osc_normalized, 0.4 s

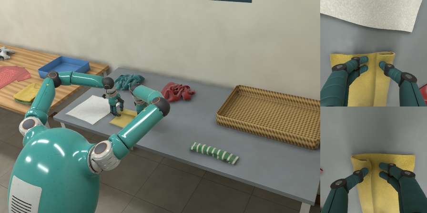R 595 -103 32, 20 1 -98, -98 1 -20, 23, tips 0 -21 145, 12 20 147, -12 20 147. L 595 92 33, 20 0 -98, 98 0 20, 24, tips 0 21 145, 12 -20 147, -12 -20 147. Base. Camera -638 -1022 1153, 69 45 -56, 49 -87 -10

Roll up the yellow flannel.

[0.120, 0.079, 0.078, -0.004, 0.175, 0.001, 0.66, 0.000, 0.008, 0.000, 0.000, -0.007, 0.000, 0.000, -0.007, 0.000, 0.119, -0.078, 0.076, 0.009, 0.155, -0.015, 0.65, 0.000, 0.000, 0.000, 0.000, 0.007, 0.000, 0.000, 0.007, 0.000, 0.000, 0.000, 0.000]
